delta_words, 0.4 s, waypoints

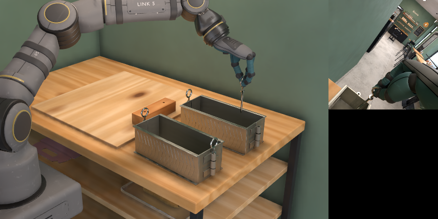R 193 419 1043, 21 98 1, 73 -15 -67, 0, tips 12 32 105, 17 39 104, 3 41 105. Base. Camera 600, 0 43 90, 100 0 0

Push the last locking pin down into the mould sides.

R right 43 down 13 near 20 tipaway 0t501507498i500496499m500499499 B500500500
